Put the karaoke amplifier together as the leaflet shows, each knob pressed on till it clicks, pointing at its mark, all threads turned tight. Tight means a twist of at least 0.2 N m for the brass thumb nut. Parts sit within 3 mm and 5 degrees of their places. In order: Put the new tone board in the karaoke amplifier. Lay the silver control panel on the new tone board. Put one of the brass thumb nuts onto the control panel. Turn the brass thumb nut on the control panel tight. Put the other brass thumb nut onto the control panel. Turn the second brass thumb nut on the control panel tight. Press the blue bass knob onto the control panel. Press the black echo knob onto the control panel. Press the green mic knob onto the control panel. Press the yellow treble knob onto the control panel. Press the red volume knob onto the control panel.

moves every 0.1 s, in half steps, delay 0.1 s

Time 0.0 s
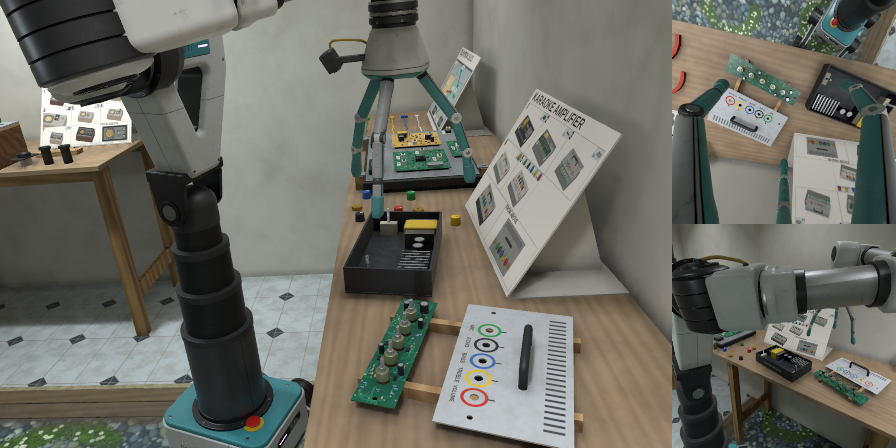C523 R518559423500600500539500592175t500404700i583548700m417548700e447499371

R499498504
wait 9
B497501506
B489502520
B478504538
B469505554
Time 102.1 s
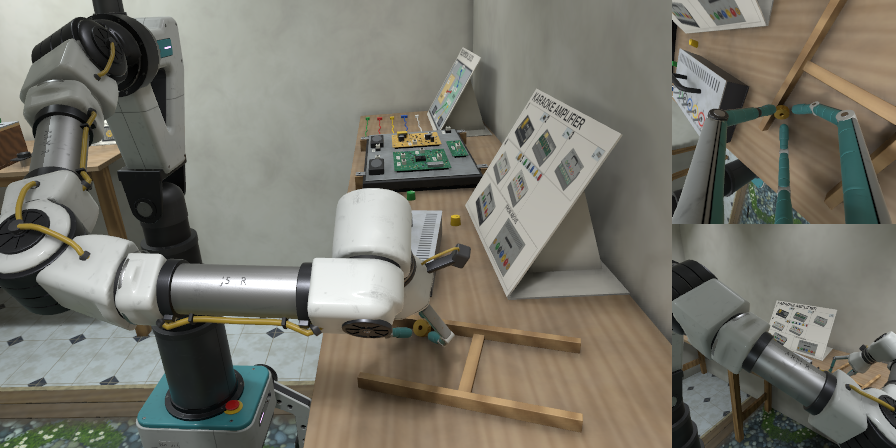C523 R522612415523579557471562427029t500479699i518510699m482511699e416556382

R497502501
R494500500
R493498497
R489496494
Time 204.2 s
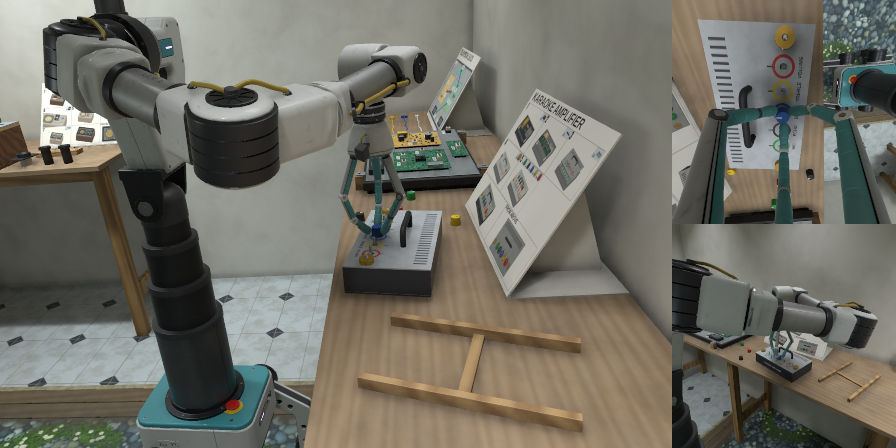C523 R510599480500600502426499567022t500482698i514508698m484509698e468532401

R499468502t500498501m499501501
R497446518500496500500i502501501
R492430544500492500500
R489444581500488500500
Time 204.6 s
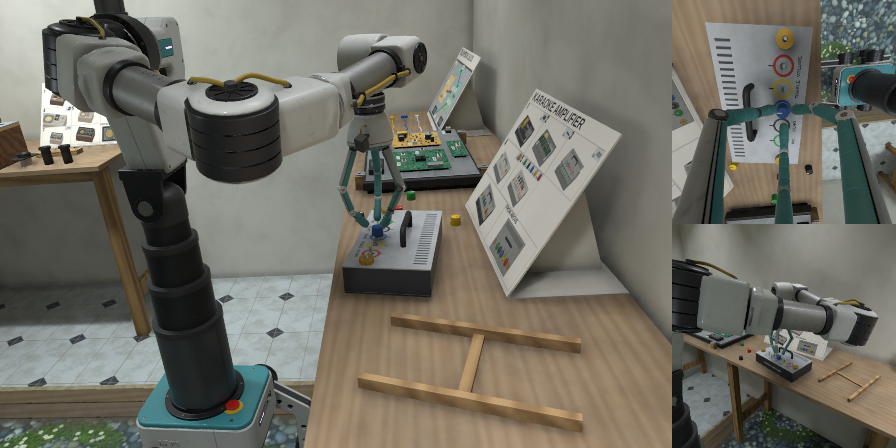C523 R510594481500600502426499567027t500480699i517510699m483510699e469531402

R485476614498484499500
R484512637498482499500
R483532647498478499500
R481538651498478499500m499500500
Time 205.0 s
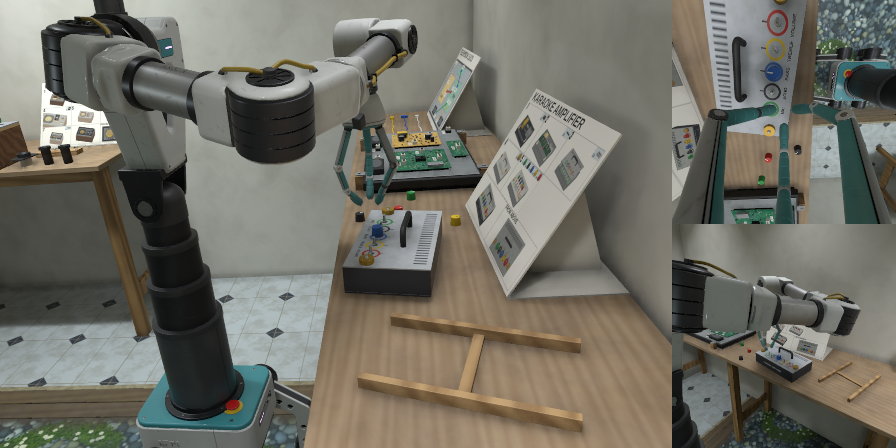C523 R508590499500600501420499560027t500480699i518510700m483510699e478529413

R479540650498476499500
R478542648500478500500
R481544640500480500500
R484548616500484500500
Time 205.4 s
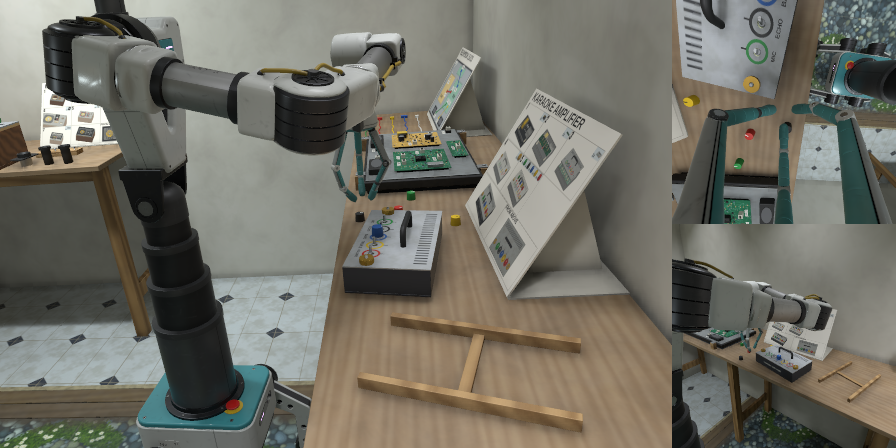C523 R505597524499600500413500549028t500480699i518510700m482510699e488534435

R489550579
R492546544501494498500
R495536519
R497522507
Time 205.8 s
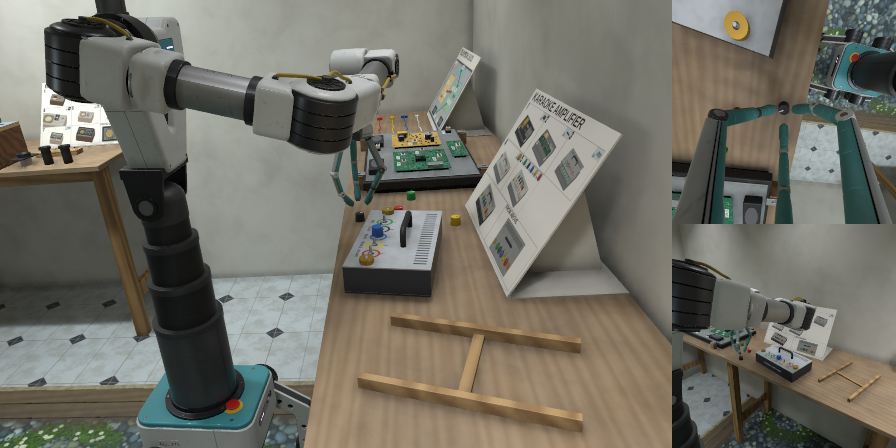C523 R504605537499600499410500543028t500480699i518510700m482510699e491538449

hold
R499504502
hold
hold
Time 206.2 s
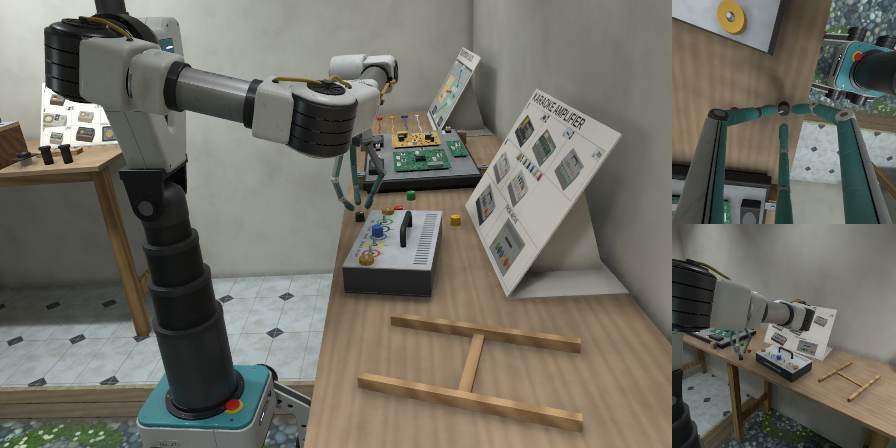C523 R504608537500600500410500543028t500480699i518510700m482510699e490539449

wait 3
R497514501500496500500
R498528499500492500500
R498538499
R498534499
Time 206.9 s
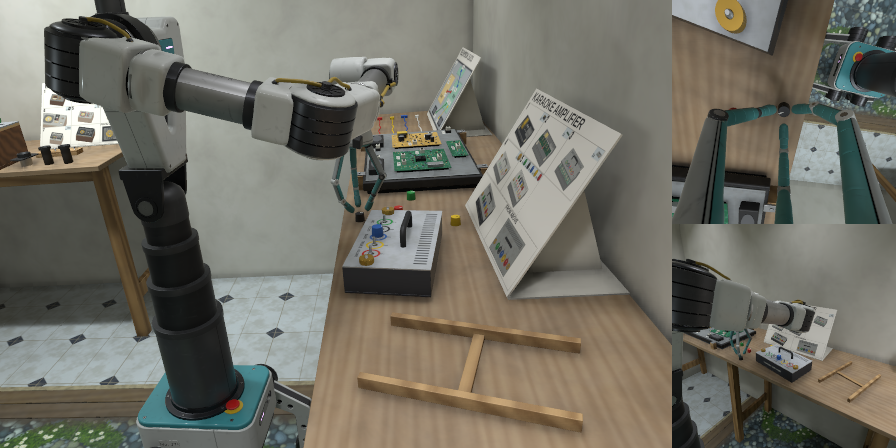C523 R503610537500600500409500542028t500480699i518510700m482510699e490540449

R497522501
hold
hold
hold
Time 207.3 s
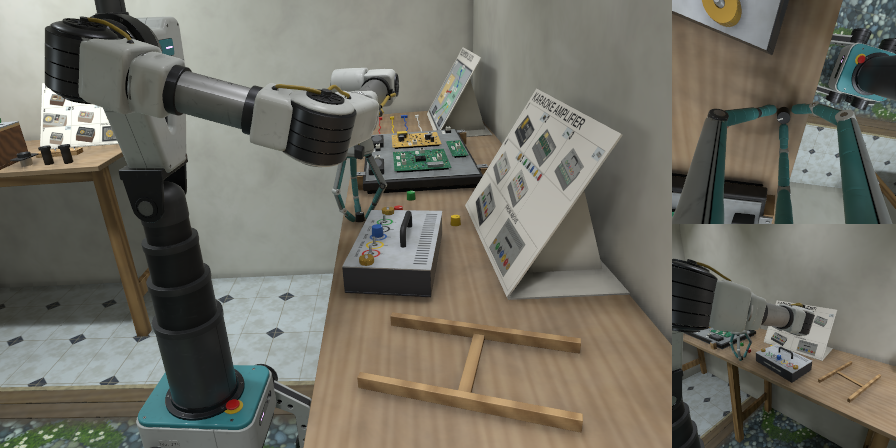C523 R504614537500600500408500540028t500480699i518510700m482510699e489542449

hold
Rt500504500i495497500m504498500
hold
Rt500504500m504498500
Rt500503499i495497498m505498498
